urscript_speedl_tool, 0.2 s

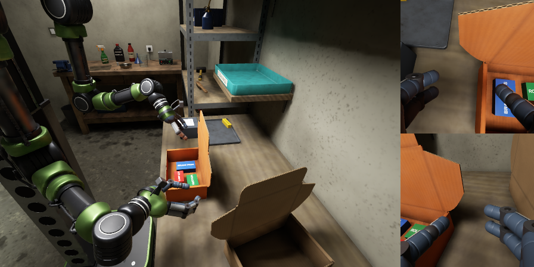R -25 458 364, 81 34 48, 50 3 -87, 44, tips 0 -31 145, 12 30 147, -12 30 147. L -69 454 710, 56 82 9, 15 1 -99, 72, tips 0 45 145, 12 -44 146, -12 -44 147. Base. Camera 599, 1 55 84, 100 -1 0

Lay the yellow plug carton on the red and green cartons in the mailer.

speedl(in_tool([0.000, 0.000, 0.000, 0.00, 0.00, 0.00]), a=5) # right
rq_move(166) # right
set_thumb([0.000, 0.000, 0.000]) # right
set_index([0.000, 0.000, 0.000]) # right
set_middle([0.000, 0.000, 0.000]) # right
speedl(in_tool([0.090, -0.193, 0.064, 0.03, 0.11, -0.07]), a=5) # left
rq_move(109) # left
set_thumb([0.000, 0.000, 0.000]) # left
set_index([0.000, 0.000, 0.000]) # left
set_middle([0.000, 0.000, 0.000]) # left
set_base([0.000, 0.000, 0.00])
